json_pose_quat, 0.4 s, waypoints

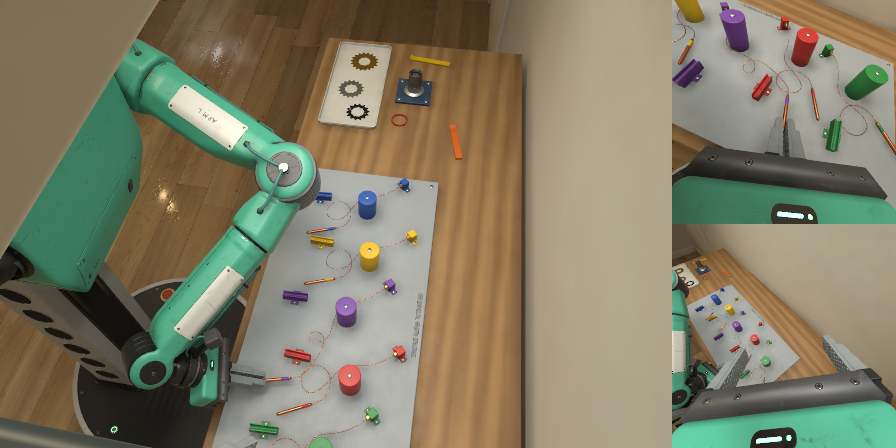R 560 -383 417, 50 58 -64, 82 -55 15, 110. L 409 -167 28, 70 20 -68, 27 -96 0, 4. Camera 649 -446 995, -14 54 -83, 98 19 -4
{"right": {"position": [0.560, -0.383, 0.417], "rotation": [0.137, -0.785, -0.454, -0.399], "gripper": 0.110}, "left": {"position": [0.409, -0.167, 0.028], "rotation": [0.055, -0.908, -0.128, -0.396], "gripper": 0.004}}

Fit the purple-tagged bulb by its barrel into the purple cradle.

{"right": {"position": [0.559, -0.383, 0.417], "rotation": [0.136, -0.785, -0.454, -0.399]}, "left": {"position": [0.410, -0.166, 0.042], "rotation": [0.054, -0.911, -0.128, -0.389], "gripper": 0.000}}
